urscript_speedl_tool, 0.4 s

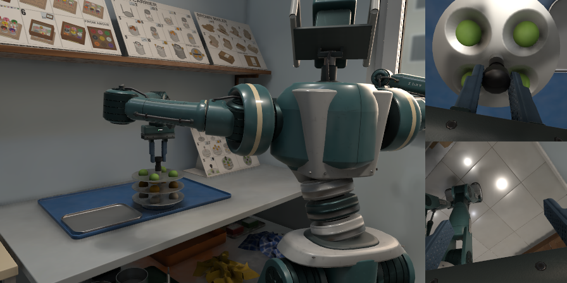R 603 148 1189, 0 100 0, 97 0 26, 110. L -190 242 1151, 0 100 1, -88 0 -47, 31. Base. Camera 419, 0 15 99, 100 -2 0

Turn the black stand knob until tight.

speedl(in_tool([0.000, 0.000, 0.000, 0.00, 0.00, 0.00]), a=5) # right
rq_move(0) # right
speedl(in_tool([-0.001, 0.000, -0.001, -0.01, 0.01, 0.01]), a=5) # left
rq_move(152) # left
set_base([0.000, 0.000, 0.000])
